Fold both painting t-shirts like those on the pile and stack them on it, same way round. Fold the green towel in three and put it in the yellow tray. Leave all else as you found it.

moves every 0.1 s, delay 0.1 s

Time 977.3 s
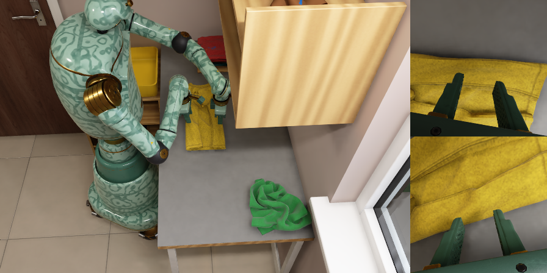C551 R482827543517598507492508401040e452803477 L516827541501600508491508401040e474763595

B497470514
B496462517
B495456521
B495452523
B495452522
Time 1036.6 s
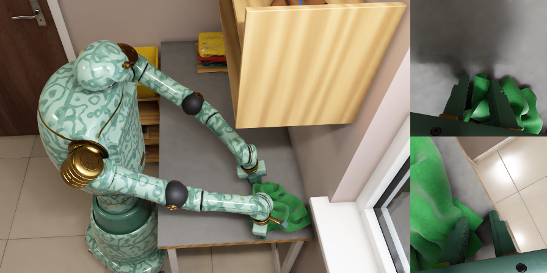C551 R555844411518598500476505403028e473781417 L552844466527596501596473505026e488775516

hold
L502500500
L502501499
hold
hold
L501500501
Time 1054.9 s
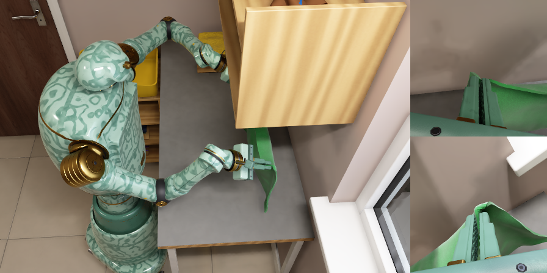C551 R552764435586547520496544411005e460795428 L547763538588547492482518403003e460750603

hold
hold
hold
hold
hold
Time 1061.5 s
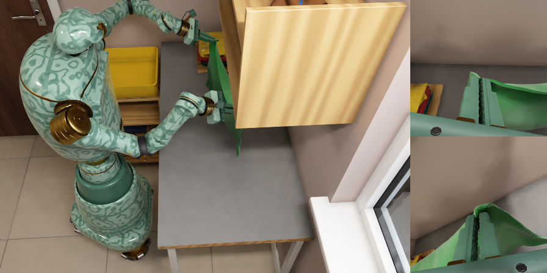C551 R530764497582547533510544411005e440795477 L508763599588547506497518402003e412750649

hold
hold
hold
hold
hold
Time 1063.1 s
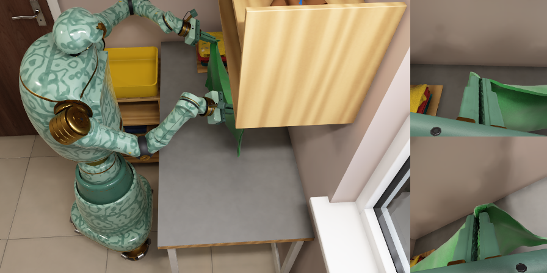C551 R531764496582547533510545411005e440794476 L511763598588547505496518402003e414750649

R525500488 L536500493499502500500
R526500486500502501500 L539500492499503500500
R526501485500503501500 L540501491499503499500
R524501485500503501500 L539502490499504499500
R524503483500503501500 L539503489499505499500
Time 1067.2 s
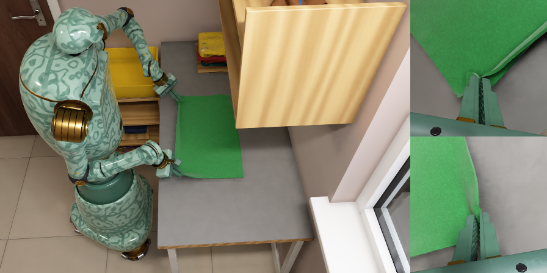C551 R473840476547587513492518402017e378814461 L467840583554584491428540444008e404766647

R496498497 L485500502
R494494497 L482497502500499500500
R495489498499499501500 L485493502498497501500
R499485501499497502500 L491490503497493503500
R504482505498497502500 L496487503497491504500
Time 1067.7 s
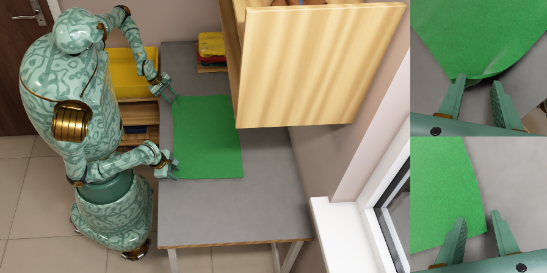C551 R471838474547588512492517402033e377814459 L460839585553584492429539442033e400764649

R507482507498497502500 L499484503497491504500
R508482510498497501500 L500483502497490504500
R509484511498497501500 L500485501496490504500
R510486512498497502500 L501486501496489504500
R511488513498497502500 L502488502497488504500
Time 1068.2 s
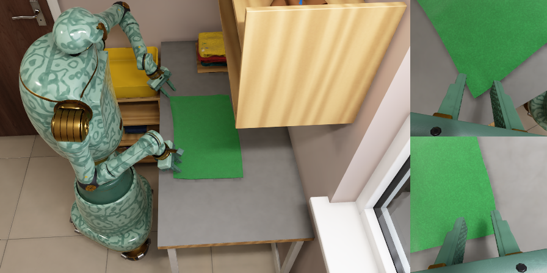C551 R474829479544589511498514401033e389815455 L459831586548588495437530428033e401760650

R511490515498497502500 L503488501497488504500
R512491516499497502500 L503489500496489504500
R512491516499497502500 L504491500496489504500
R512492516499498501500 L505492500497489504500
R512494516499498501500 L506493501498490503500
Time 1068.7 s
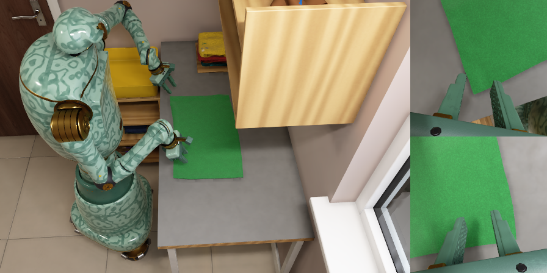C551 R480823487540591511502510401033e405814455 L460825587542591499453520414033e403760649

R512495517499498502500 L506494501497490503500
R512496517499498501500 L505495500497490503500
R512497516499498501500 L506496500498491503500
R510498513 L505498501498493503500
R507498510500499500500 L503499501498495502500
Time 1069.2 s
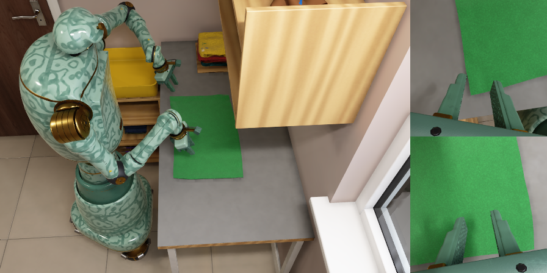C551 R487821495537592510506508400033e415811460 L464822587536593501468514406033e408760648

R503499505500499500500 L501499500499497501500
hold
R500500500500500500500
hold
hold
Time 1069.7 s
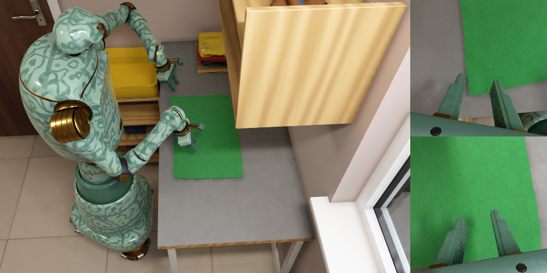C551 R489821498536593510507508401033e417810462 L465822587534594502473511404033e409760648

hold
R499500500
R499500501 L499500501
hold
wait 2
L500499498
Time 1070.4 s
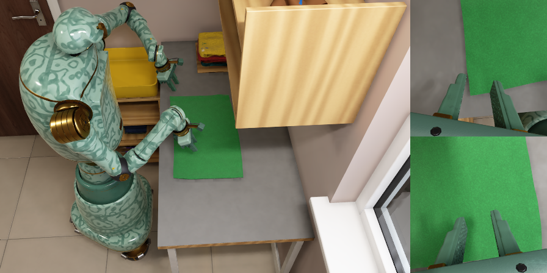C551 R489821499536593510507508401033e417810463 L464822587534594502473511405033e408760648

L500499497 B501501502
L500500494500501500500 B502503505
L500500492500502500500 B503504507
L501500490500502500500 B504504509
L501500486500502500500 B506506511
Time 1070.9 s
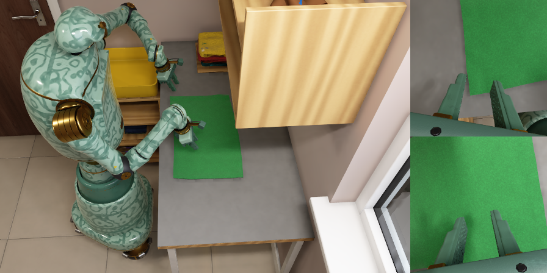C551 R490821502536593510508508401033e419810464 L464822587534594501472511405033e409762648

L500500483500503500500 B507507513
L501500482500503500500 B507508515
L501499480500503500500 B508509516
L500499478500504500500 B509510518
L500500476500504500500 B510510520
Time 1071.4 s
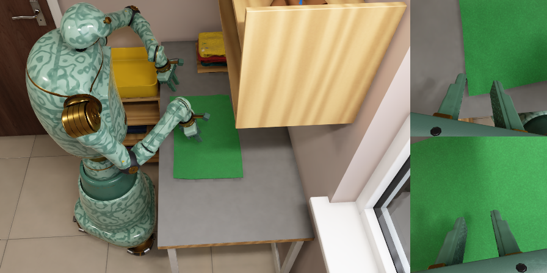C551 R494821512536593512514508401033e425810471 L465822587534594502472512405033e412767650

L501500476500504500500 B510511520
L501500474500504500500 B510512522
L500500473500505500500 B511512523
L500500473500505500500 B511512523
L501499471500505500500 B511513523
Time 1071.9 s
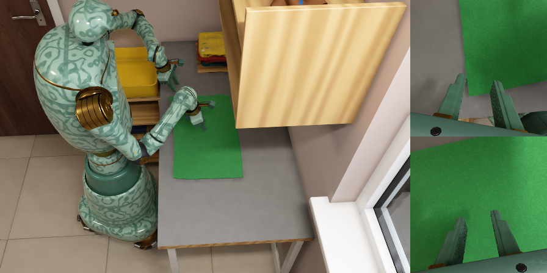C551 R500821529535593515521508403033e433810481 L465822587534594502472512405033e416773652

L500499472500504500500 B511513523
L500499473500504500500 B511512523
L501500473500504499500 B511512522
L501500473500505500500 B511512521
L500500476499504500500 B510511520
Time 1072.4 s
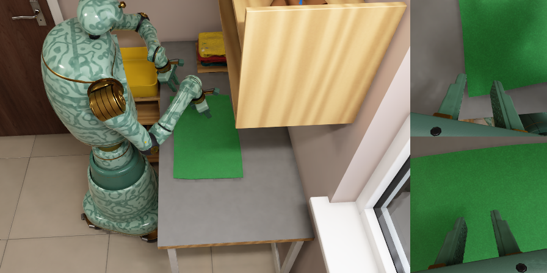C551 R504821546533593518530508405033e441810493 L465822586534594502473512405033e421778653

L500499477499504500500 B509510519
L500499478500504500500 B509509518
L500499480500503500500 B508509516
L501500483500503500500 B507508514
L500500485 B506507513
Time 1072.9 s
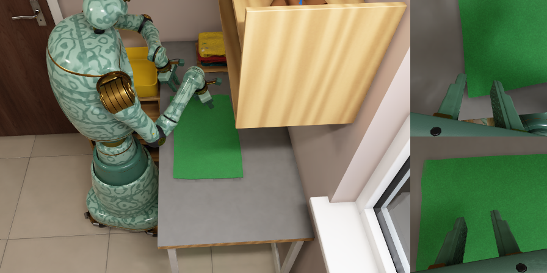C551 R506821560532593520536508407033e447810504 L465822587534594502473512405033e424781654

L500499487500502500500 B505505511
L500499490 B504504508
L500499492500501500500 B503503506
L499500496 B502502503
L499500498
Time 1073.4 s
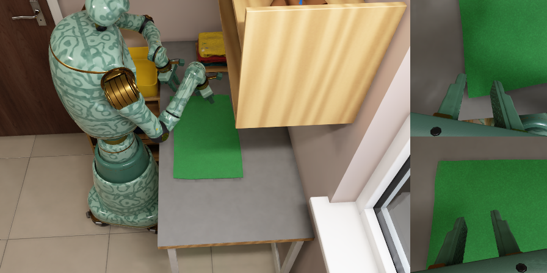C551 R506821567531593521539508408033e450810509 L466822587534594502473512404033e426782654

hold
hold
hold
R500500501500500500509 L500500500500500500509
R503502505499502501500 L499502501499498501500
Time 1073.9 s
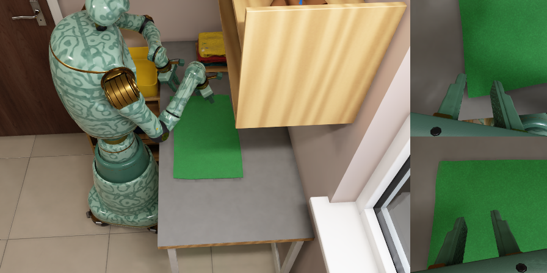C551 R506821567531593521539508408035e450810510 L465822586534594502473512404033e426782654

R507504510498504501500 L498504501498496503500
R511507516497506502500 L497507503497494505500
R514510521496508503500 L496509504496492506500
R515511523495509503500 L495510504496491506500
R515511523496510503500 L496510504496491506500
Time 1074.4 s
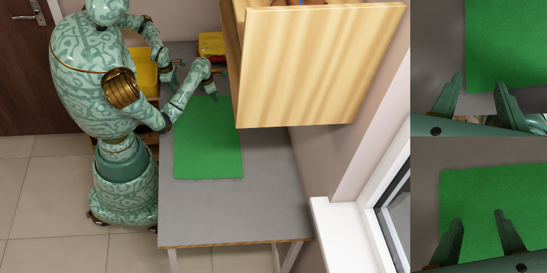C551 R512825575529595513529504404042e453807518 L464826588526597500482505402042e425782655

R515510523496510503500e517482523 L496510503495492506500
R516510523496509503500e522479521 L495510503495492506500
R517510523496509503500e522476521 L496510504496491506500
R515510522496509503500e519474523 L496510504496491506500
R512508518497508502500e516476519 L496508502496493505500
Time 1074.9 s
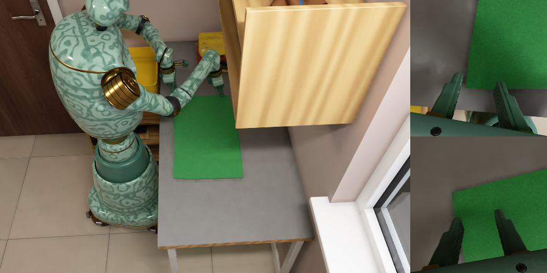C551 R521831587523597500512497401042e462796532 L462831590515599496499496400042e421784656

R509505513498505501500e513481513 L497505501498495504500
R505502507e508489506 L499502500499497502500
R502500502500501500500e502497502
Re500501500
hold
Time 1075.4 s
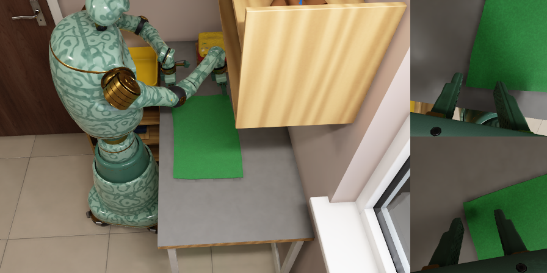C551 R524834592521598495505494400042e468788538 L461834590511599494505493400042e420785657

R500500500501500500497 L499500500500500500497
R500504500501500500497 L499503499
R500507501 L498507498
R501512502 L497512497
R502515502 L497516497
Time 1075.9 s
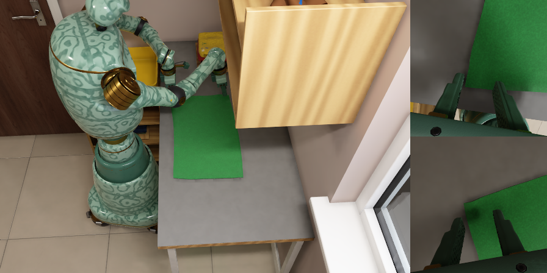C551 R524836593521598496505495400039e467788539 L461836590511599494505493400039e419786656

R501517501 L498518498
R499516501 L499517499
R499513500 L500514500
R500510500 L499510500
R500505499 L500504500
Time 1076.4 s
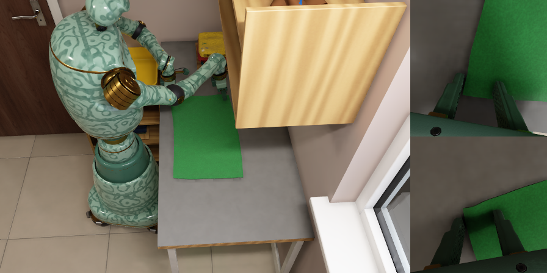C551 R524844593521598496505495400039e466788540 L460845589511599494506493400039e416790654

L500501500
hold
hold
R500501500500500500497 L500501500500500500497
hold
R499501500500500500497 L500501500501500500497
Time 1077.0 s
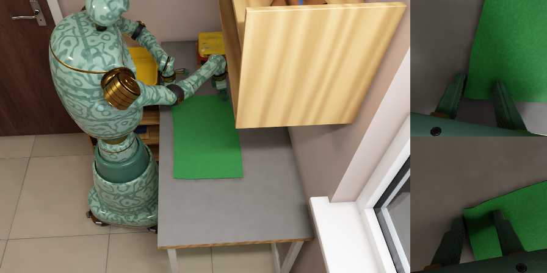C551 R525845593521598496505495400036e466788541 L460845589511599493505492400036e416790654

hold
R500501500500500500497 L500501501500500500497
hold
R499501501500500500497 L500501501501500500497
L500501501501500500500
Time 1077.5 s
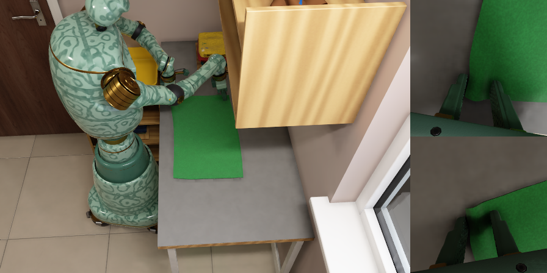C551 R525845593521598496505494400031e466787541 L460845589511599493505492400031e416790654

R499501501501500500497 L500501502500500500497
hold
R499501501501500501497 L499501502501500500497
hold
R499501501500500500497 L500501501501500500497
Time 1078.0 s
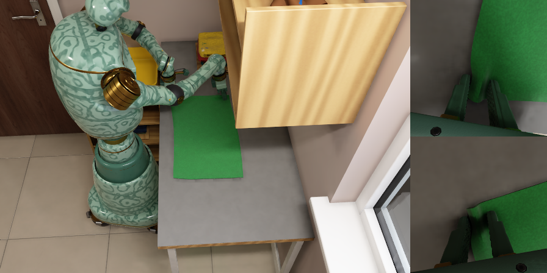C551 R525845593521598496505495400024e466788540 L460845589511599493505492400024e416790654

hold
R499501501501500500497 L500501502501500500497
hold
R499502501500500501497 L500501502500500500497
hold
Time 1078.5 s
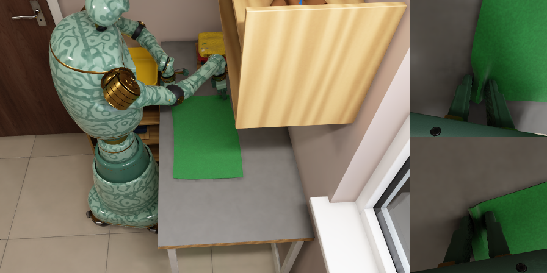C551 R525845593522598496505495400019e465788540 L460845589511599493505493400019e416790654

R499501502501500500497 L500501502501500500497
R499501502501500500500
R500502501501500500497 L500501501501500500497
hold
R499501501500500500497 L500501502500500500497
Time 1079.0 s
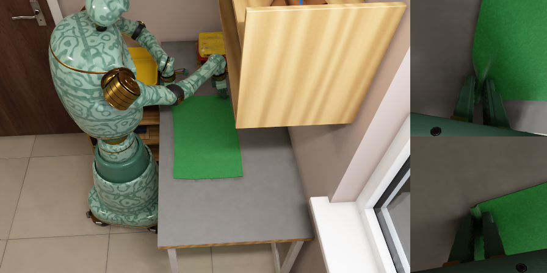C551 R525845593521598496505494400012e466788541 L460845589511599493505493400012e416790654

hold
R499502502501500501497 L500501502501500500497
hold
hold
R499502501500500500500
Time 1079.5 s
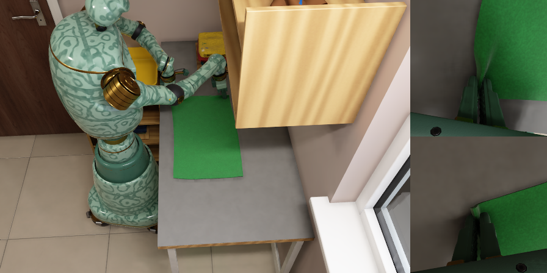C551 R525845593521598496505495400006e466787541 L460845589511599493505493400005e416790654

hold
R499502501501500500508 L500501502500500500508
hold
hold
hold
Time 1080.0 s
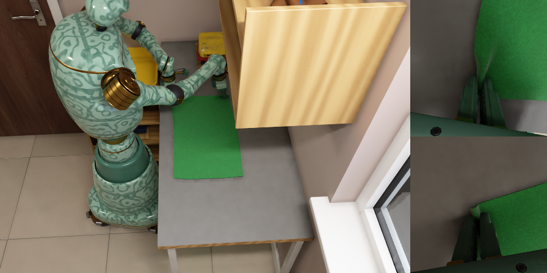C551 R525845593521598496505495400006e466788540 L460845589511599493504492400006e416790654

hold
R499502501500500500490 L500501502501499500490
hold
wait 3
R500494500 L500493500
R500484498500500501500 L500483499
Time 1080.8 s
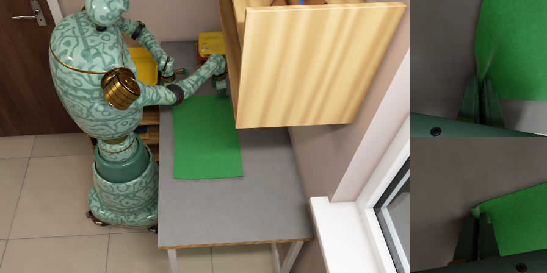C551 R524844593522598495505494400004e465788541 L460845589511599493505493400004e416790654

R501473493499500500500e507501491 L501472494
R502465487498500500500e511502487 L502465489
R503465481e513503483 L503465482
R503468477e515504479 L503468477
R504471473e517504474 L504472472
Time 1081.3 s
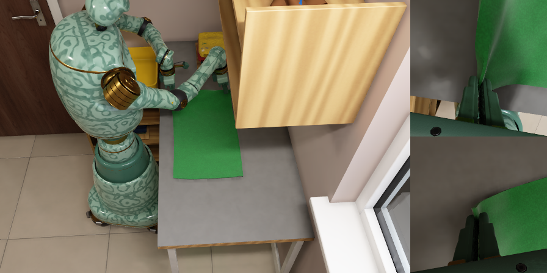C551 R525829587522597494505493400004e469790535 L461829583511599494505493400004e424784653

R504475469e518503471 L504476469
R505479465e519502467 L505479466
R505483463e518501464 L505483464
R505488462e516501463 L505488462499500500500
R505491461e513501462 L505491461
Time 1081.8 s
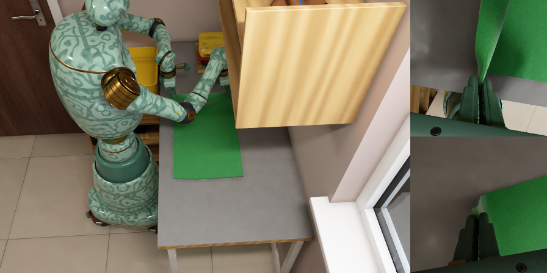C551 R528817569522597494505493400004e478792519 L463818566511599494505494400004e441777640

R506496459e508503463 L505495460
R506501459e503504465 L506500460
R505504460e499506467 L506504460
R505507461e494508469 L505508461
R505513462e489511474 L504513463
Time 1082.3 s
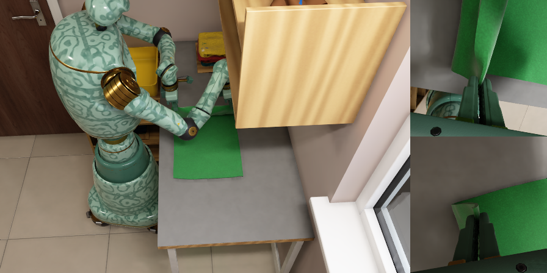C551 R530817548521598494505493400004e481794500 L466817544510599494505494400004e449775620

R505518464e484513479 L504517465
R504523468500500500500e480515485 L504522468
R503526472 L504527472
R503531478 L503532478
R502533484 L502534484
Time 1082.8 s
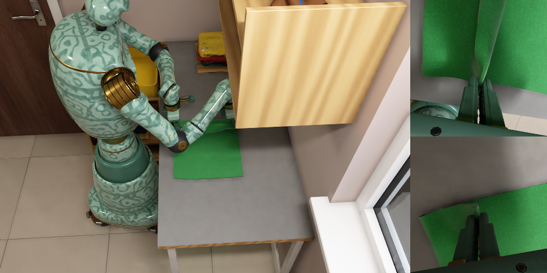C551 R533829530521598495505493400004e472801489 L469829527510599494505494400004e447781602

R501529490 L501530491
R500521495 L500522496
R499511499 L500513499
hold
hold
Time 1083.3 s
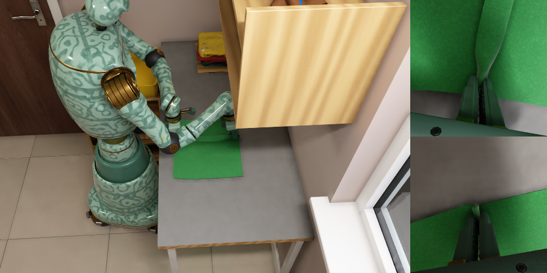C551 R533840527521598494505493400004e463806492 L469840523511599493505493400004e442786596

hold
R500499498500500500529 L500499497500500500529
R500498494 L500497495
R500497490 L499497495
R500496488 L499498496
